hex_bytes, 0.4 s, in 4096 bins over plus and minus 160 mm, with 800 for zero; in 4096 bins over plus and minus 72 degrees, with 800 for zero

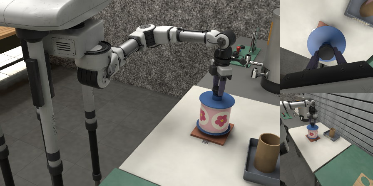R 333 653 1194, -1 100 0, 19 1 -98, 47. Base. Camera 867, 0 49 87, 100 0 0

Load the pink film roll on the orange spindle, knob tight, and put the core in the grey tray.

80A7EF803805808D3AAAC800800800
